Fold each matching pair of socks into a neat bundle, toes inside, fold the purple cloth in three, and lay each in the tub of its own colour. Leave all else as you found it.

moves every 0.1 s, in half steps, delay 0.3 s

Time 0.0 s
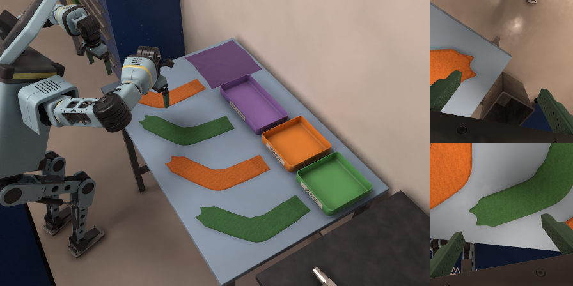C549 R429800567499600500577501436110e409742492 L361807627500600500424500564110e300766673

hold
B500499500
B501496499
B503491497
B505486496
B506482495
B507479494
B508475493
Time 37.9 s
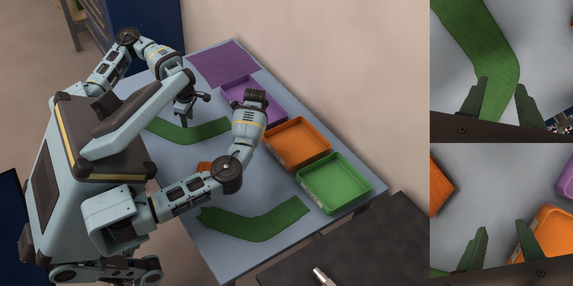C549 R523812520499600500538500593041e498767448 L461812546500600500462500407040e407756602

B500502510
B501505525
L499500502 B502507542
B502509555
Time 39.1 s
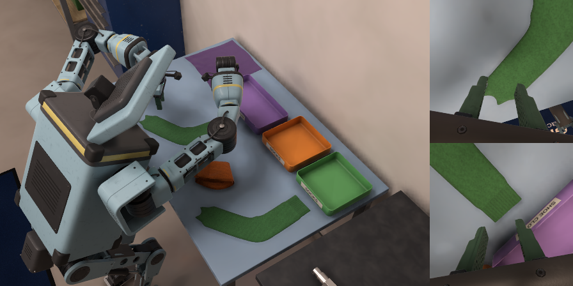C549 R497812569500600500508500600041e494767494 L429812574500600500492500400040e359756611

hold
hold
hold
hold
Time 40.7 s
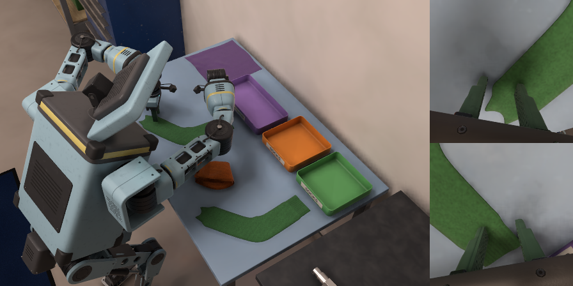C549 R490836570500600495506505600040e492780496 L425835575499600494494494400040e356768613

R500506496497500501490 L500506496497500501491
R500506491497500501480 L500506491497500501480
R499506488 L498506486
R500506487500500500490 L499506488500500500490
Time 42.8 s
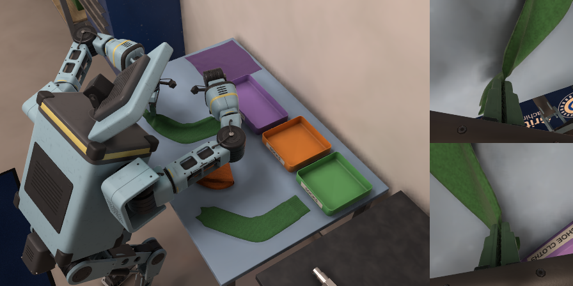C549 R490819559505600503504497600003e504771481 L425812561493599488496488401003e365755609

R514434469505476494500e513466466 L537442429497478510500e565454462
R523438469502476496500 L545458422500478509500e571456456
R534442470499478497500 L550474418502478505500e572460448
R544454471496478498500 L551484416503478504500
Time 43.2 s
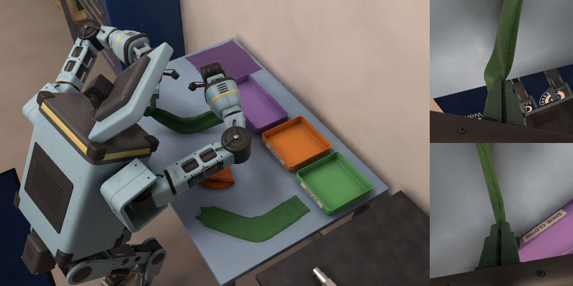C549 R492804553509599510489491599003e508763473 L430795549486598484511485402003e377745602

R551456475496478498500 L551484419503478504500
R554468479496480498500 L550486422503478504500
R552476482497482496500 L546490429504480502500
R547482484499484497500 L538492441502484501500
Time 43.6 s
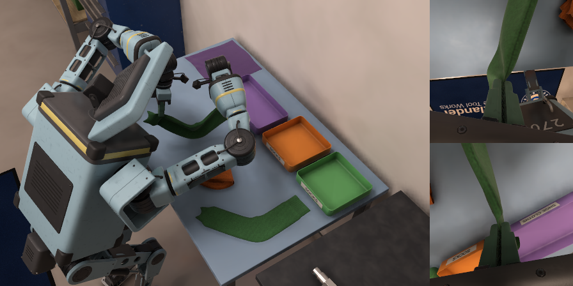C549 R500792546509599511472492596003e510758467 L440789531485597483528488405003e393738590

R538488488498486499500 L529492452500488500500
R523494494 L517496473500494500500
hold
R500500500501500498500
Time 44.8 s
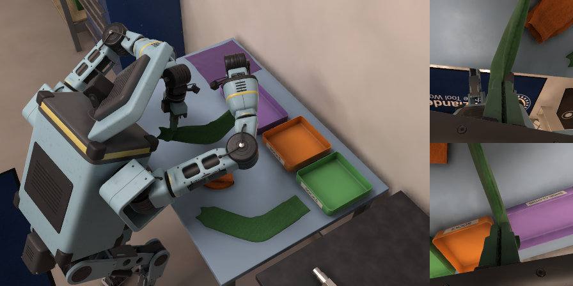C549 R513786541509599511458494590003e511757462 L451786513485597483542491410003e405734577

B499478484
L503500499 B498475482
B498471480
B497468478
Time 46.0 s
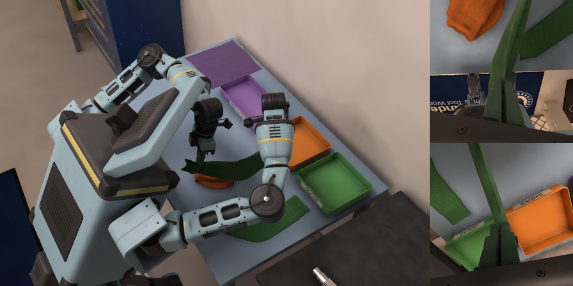C549 R544786486511599509474494597003e529757406 L478786469482597486526491404003e445734538

B497468477
B498471479
B498474481
B499477484
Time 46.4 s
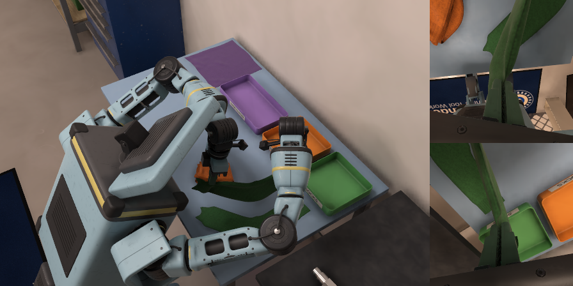C549 R554786461512599508482494598003e532757383 L487786449481597488518491402003e459734521

B499481487
B499485490
B499490493
B500495496
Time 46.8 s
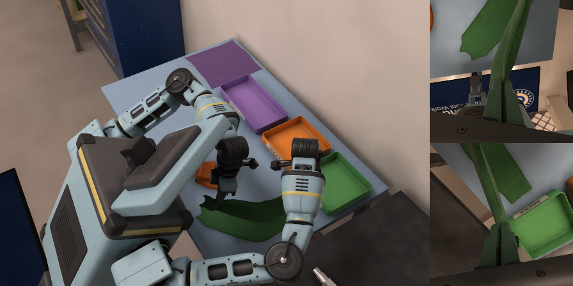C549 R560786442512599507487494599003e534757367 L493786435481597489513491401003e468734509

hold
hold
hold
hold
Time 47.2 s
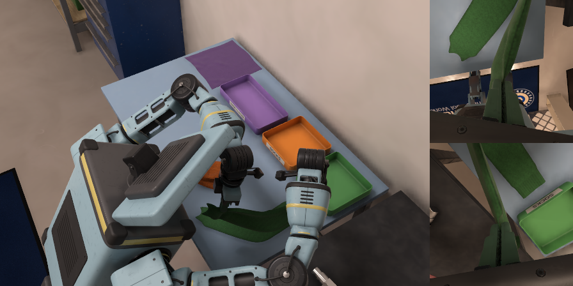C549 R562786436512599507489494599003e535757362 L494786429481597489511491401003e471734505

hold
hold
hold
hold
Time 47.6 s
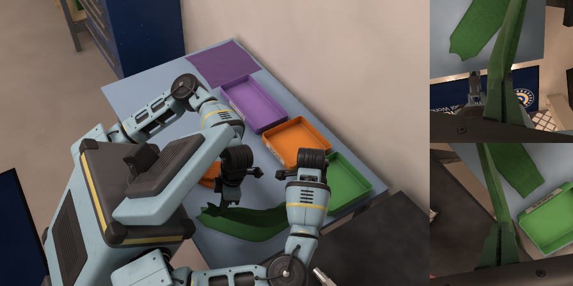C549 R562786436512599507489494599003e535757363 L494786430481597489511491401003e471734505

hold
hold
R493530501 L495530502
R486560502 L489560503
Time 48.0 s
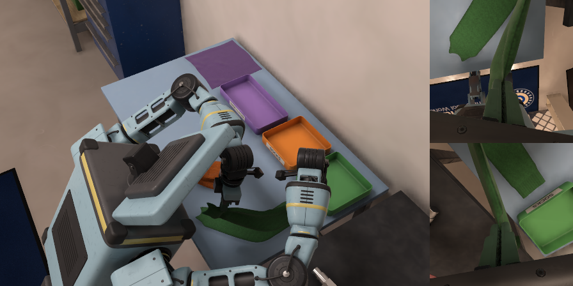C549 R562786436512599507489494599003e535757362 L494786430481597489511491401003e471734505

R484578505 L487576504
R484578510 L486578509
R484576521 L486576522
R486572536e502528522 L488570536501500498500
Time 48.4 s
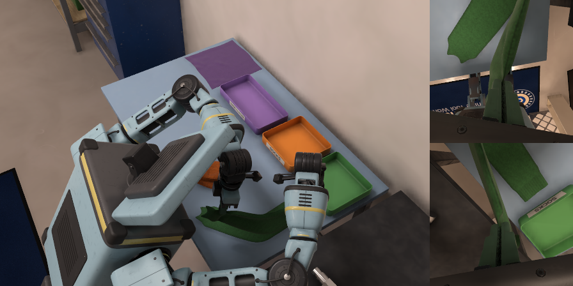C549 R560793436512599507489494599003e535761361 L493793430481597489511491401003e471737507

R488568548 L491564547
R494562555 L492560554501500498500
R495562558 L493560557501500498500
R495558556 L495558558501500498500
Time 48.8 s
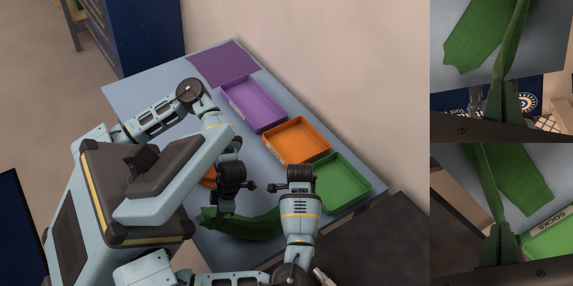C549 R557811442512599507489494599003e536770365 L490811436481598489511491401003e472746514

R495552554 L494552555501500498500e481516537
R493546548 L495544549e481512533
R495534540 L495532540501500498500e483512527
R498524530500500500527 L496524529503500499527e489512521
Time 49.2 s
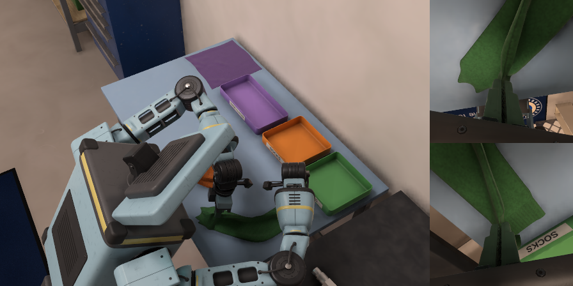C549 R555825455512599507489495599003e535777377 L489824448482598490511491401003e468751524

R500514518 L498514517
R500504504
hold
hold
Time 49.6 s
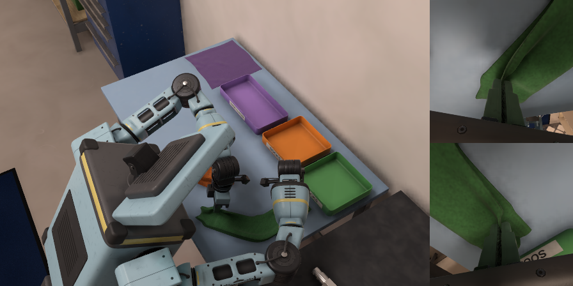C549 R554831463512599507489495599017e533779384 L488831456483598490511492401014e466754529

hold
hold
R498492530 L498500512
R495480556500502500500 L498498526
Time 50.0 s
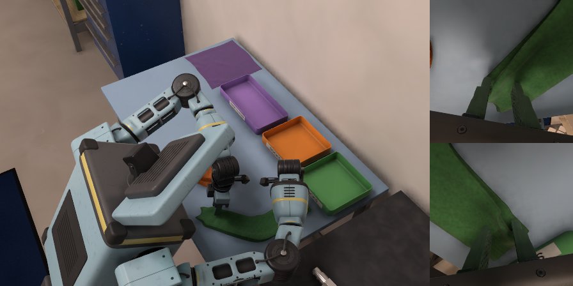C549 R554832463512599507489495599030e534779383 L488831457483598491511492401030e466754529

R494452546502508501500 L495494536
R500428513501516503500e494458515 L495490536
R513428475502526505500 L498480526
R523444451502532505503 L499474520500502500500
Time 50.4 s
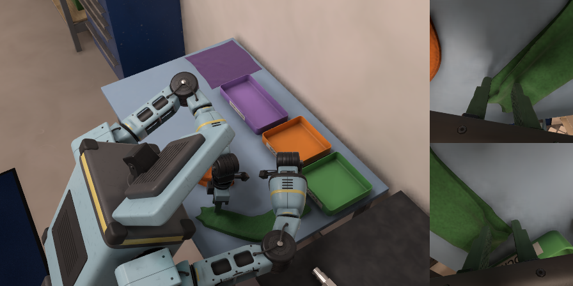C549 R554826471512599507492494599030e531777392 L487830462483598491511492401030e463754532

R525466448502528505500 L499476511499514497500
R519480458500520504500 L500482504497526494500
R517488464501518503500 L499484502497532494500
R516492465501516503500 L500484500496534495500
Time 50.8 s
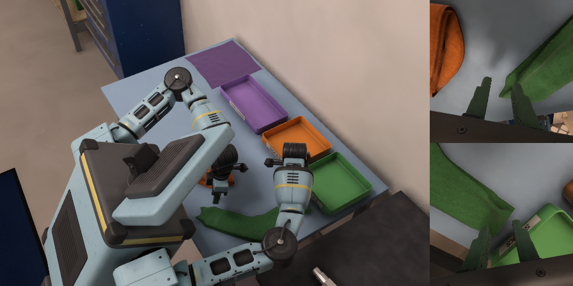C549 R558814463509599506513493599033e533770386 L487825466484598491506492401030e458752536

R515494467499514502500 L500486496496536495500
R515494467499514502503 L500486496498536495500e502494496
R515492467501516503500 L497486496498536495500e499488497
R515492467501516503500 L497486494497536494500
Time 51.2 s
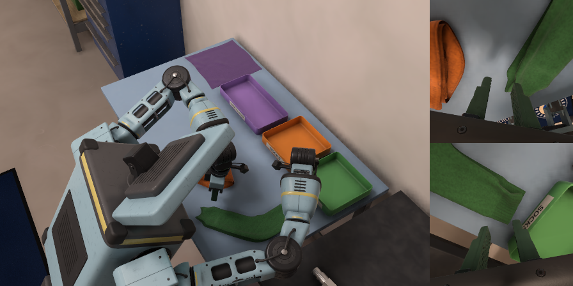C549 R561812455508600505525493597033e534770380 L487822466486599491481489403030e457752537

R515492467499514502500 L497488492497534494500
R517492468499514502500 L497490492498534495500
R517492468501516503500e503490477 L494490490497536496500
R515492467501516503500 L494490490497536496500
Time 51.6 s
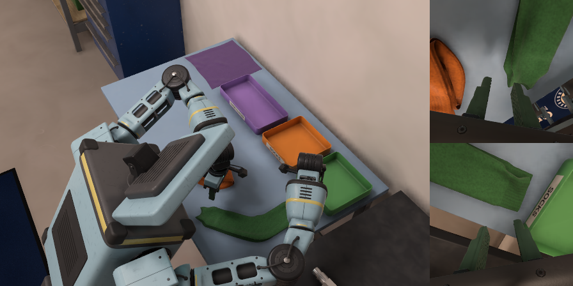C549 R564810448507600504536494593036e535770374 L486819465489599493454489412030e458750536

R515492467499514502500 L494492490498536495500
R515492467499514502503 L495494488498536495503
R515492467499514502500 L493494487498534495500
R515492467501516503500 L492494489500534496500
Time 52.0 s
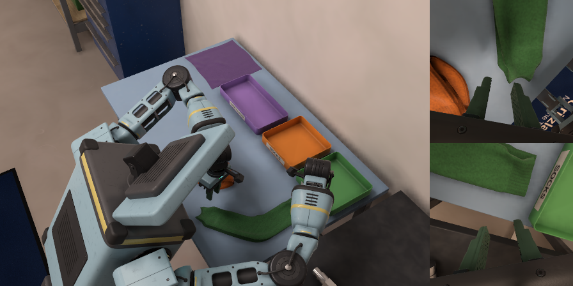C549 R568808441506600503547494588036e536768369 L485817463490599495432489428030e459751535

R515492467501516503500 L492494489499536497500e506496492
R515492467499514502500 L493496487497536496504e505498494
R515492467499514502500 L493496487498536495500e507500490
R515492467499516502503 L491498486500536496500e509502491
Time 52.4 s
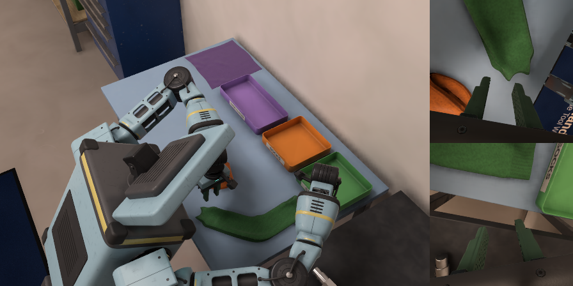C549 R571806434504600503557495582039e536768364 L483816460492600496414491449033e460751534

R517492468499516502500 L493498487500536496500e508498489
R517492468499514502500 L493498487499536497503
R515494467498514504500 L492498489499534497500
R515492467499516502500 L492498489500534496500
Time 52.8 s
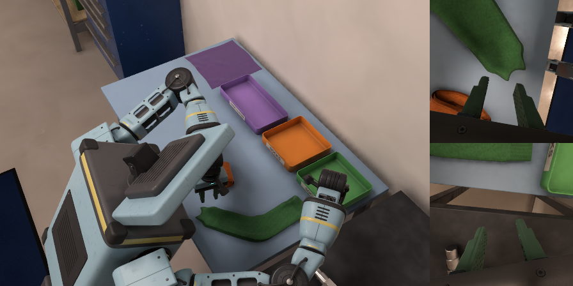C549 R575805426504600502566496575042e536767360 L482815457495600497403494475037e462751532

R515492467499516502500 L491498486500536496500
R515492467499514502503 L491498486502536496504
R515492467499514502500 L493500487502536496500
R515492467499516502500 L493500487501536498500
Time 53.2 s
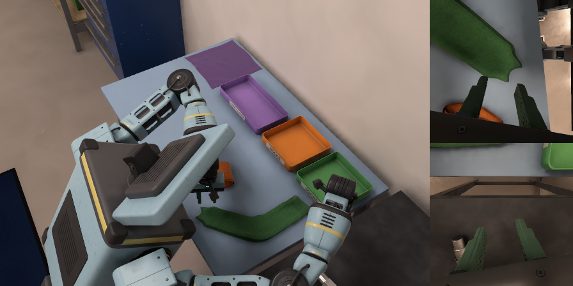C549 R578803419502600501574498567042e536767356 L480815454497600498400497502040e463751530

R515492467499516502500 L491498486501536498500
R516494470499514502500e498492487 L492498489501532498500
R509496482e497492492 L495500493501520498500
R503498495500502500500e498496495
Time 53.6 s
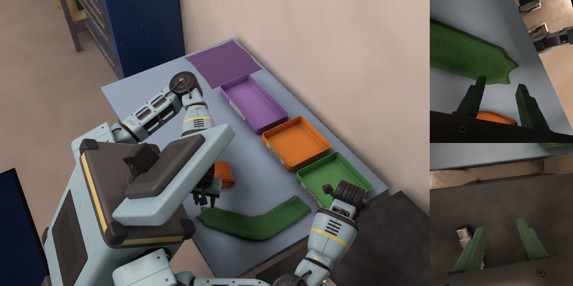C549 R581801413501600500581499559045e535767354 L478814452499600500403499526044e465752528

Le498494499
hold
hold
L500526509498500495500
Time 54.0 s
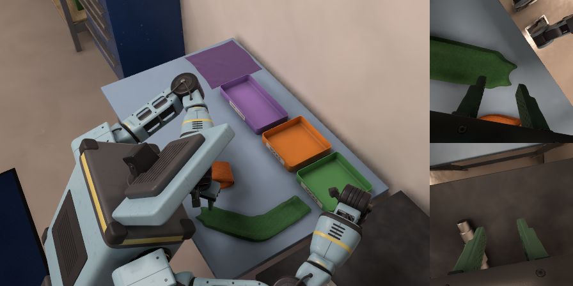C549 R582801409500600500584500555045e535765352 L477815451500600500407500538044e466752527

L501550516497498489500
L499560515495498488500
L499560511495498488500
L499554506496500491500
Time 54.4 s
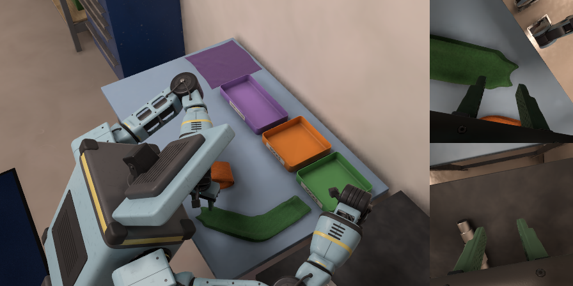C549 R582801409500600500584500555045e535765352 L478820452504600499407504537044e465754529

L500546504
L499536502
L500526500
L500514500
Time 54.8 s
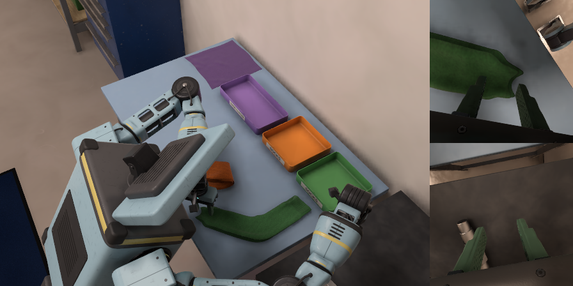C549 R582801410500600500584500555045e535765352 L478832454510599496408511537044e465762532

hold
hold
L505506498501500498489
L509506496501500498478
L516504495
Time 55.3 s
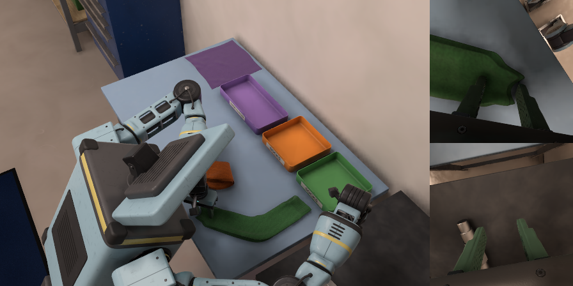C549 R582801409500600500584500555045e535765352 L477834454510599496408511537044e465764532

L517504493498498499490e504498497
L512504495498500499490e503494495
L511504497500500500492e504500497
L511504497500500500494e505504496
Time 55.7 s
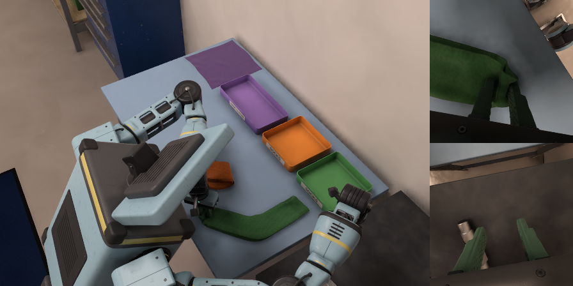C549 R582801410500600500584500555045e535765352 L479835454510599497408511537022e466764531

R500502500 L508504497
L505506498
hold
hold
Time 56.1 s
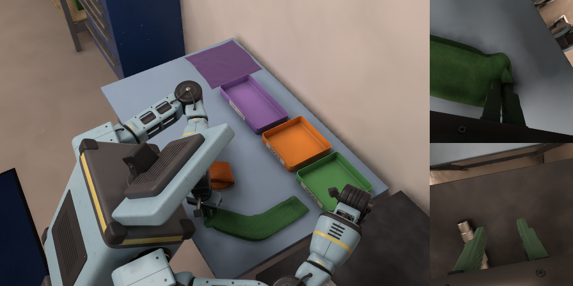C549 R582801410500600500584500555045e535765352 L481834453511599496408512536005e467764530

hold
L513480496501494507500
L525454491500486513500
L534440486498484517500
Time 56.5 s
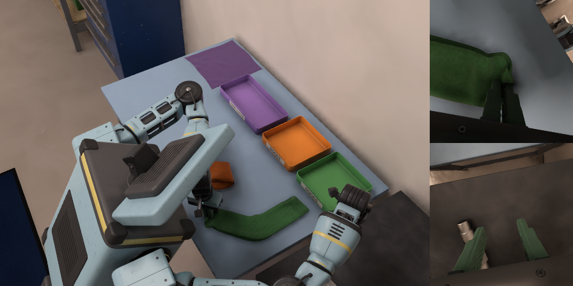C549 R582801410500600500584500555045e535765352 L482835452511599496408512536005e467764530

L540438485498484517500
L549444485501482516500
L558454483502482517500
L564466481500484518500
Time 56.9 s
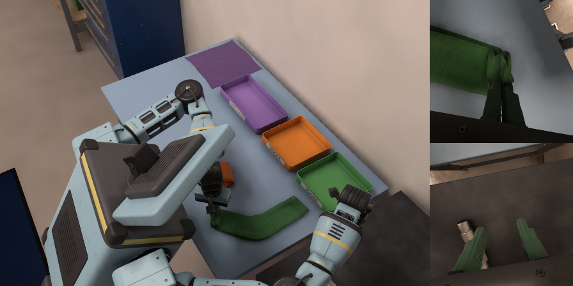C549 R582801410500600500584500555045e535765352 L489823450500600496403501526004e469759526

L568476481501484516500
L569494484502482517500e529500445
L569510489502482517500
L566528494503484515500
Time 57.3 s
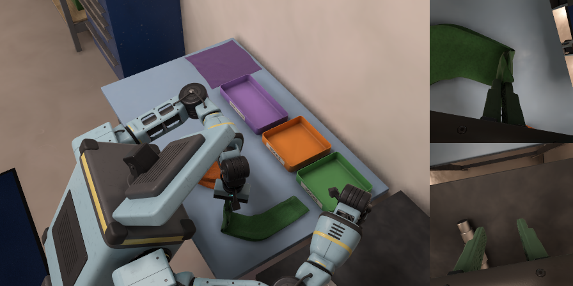C549 R582801410500600500584500555045e535765352 L503815446487599496402488513004e474758517

L561542500504484513500
L553548503506484514500
L546548503504486513500
R500500500 L538542502503488511500
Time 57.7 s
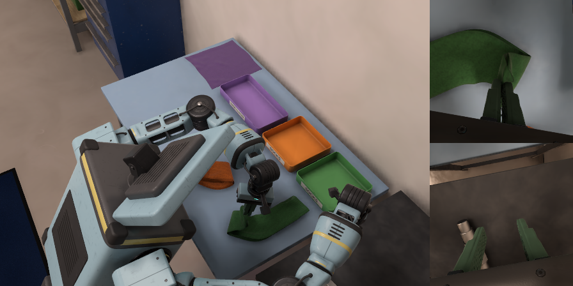C549 R582801410500600500584500555045e535765352 L517820444475597496403475500004e480762505

L529532501504490509522
L515518501
L506506501
hold
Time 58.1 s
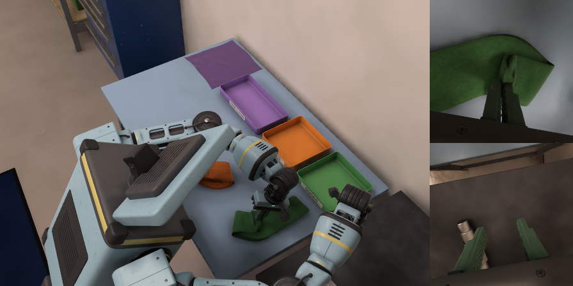C549 R582801410500600500584500555045e535765352 L526829444466594496407466490010e484770495

hold
hold
L502500501499500497500
L512500502502500483500
L524500501504500471500
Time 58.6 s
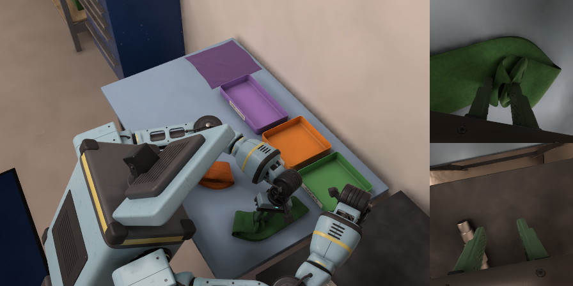C549 R582801410500600500584500555045e535765352 L526829444466594496407466489026e484770494

L529498501505500464500
L531492505503500463500
L534474504502500470500
L535450507503498481500
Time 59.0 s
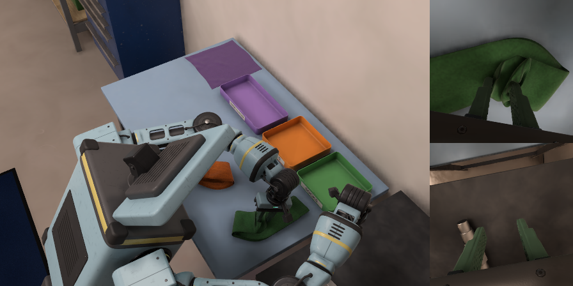C549 R582801410500600500584500555045e535765352 L529829445477597498403477489026e484768496

L512428515502496492500
L483420527499494497503
L455440551498492499500
R497500505 L435468568500490500500e455464587
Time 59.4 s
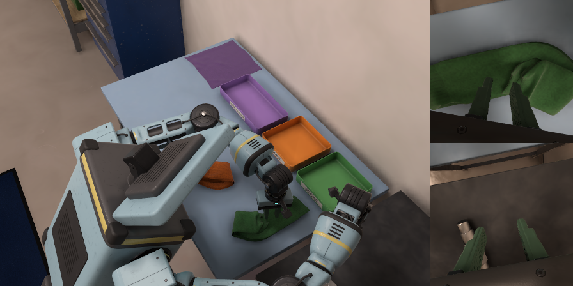C549 R582801410500600500584500555045e535765352 L537822446499600500401499488026e481759501

R491508531 L427486575502490501500
R481516558 L425494576501490503505
R475522575 L424498577499490502500
R472522585500498500500 L424496577499492502503
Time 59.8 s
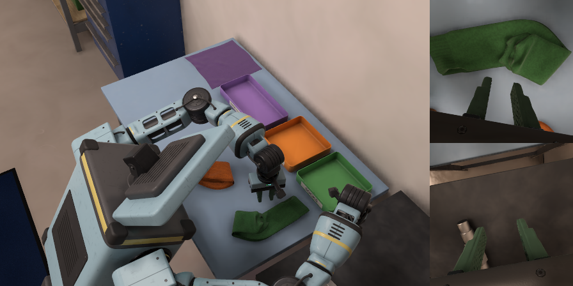C549 R582801411500600500584500555045e535765354 L526810458501600500402501481029e472752518

R470522588 L422496577499492502500
R471524586 L425496576499490502500e424494569
R471524586 L429496571501490503500
R472524585500498500500e491502570 L435496565502492501504
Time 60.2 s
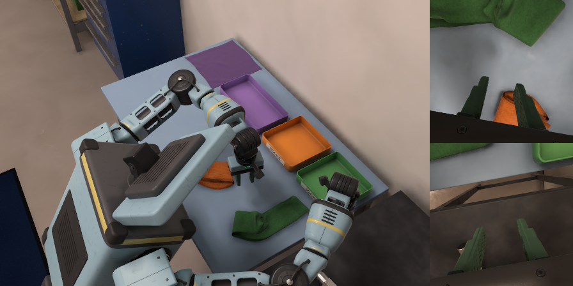C549 R576805428500600500583500556045e536768366 L510809475501600500403501475037e457751537

R473522583e486500570 L445498555502494501500
R475520577 L457498543499496502500
R477518565 L475500526499498502500
R482516552
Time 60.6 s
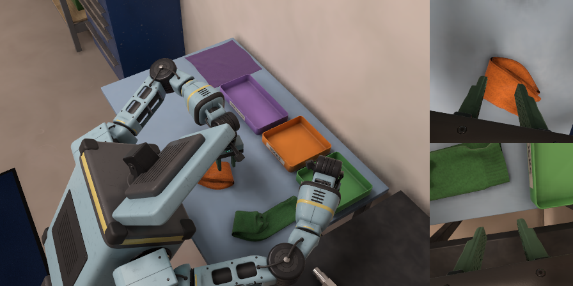C549 R570811446500600499583501556045e534769382 L495808490501600500405501468041e441751548

R491508529
hold
R500500500
hold
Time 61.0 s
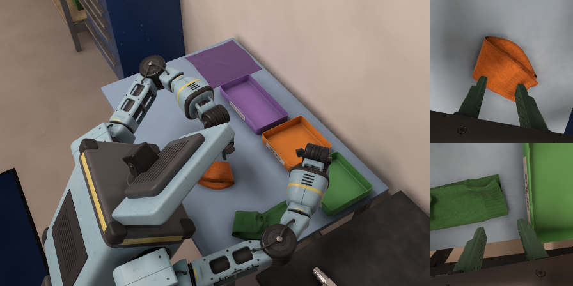C549 R565814460500600499583501556045e531770392 L490808495500600500406500467041e437752551

R500504500500500500497
R492524507497500505500
R485548512494500511500
R483562516492498511500
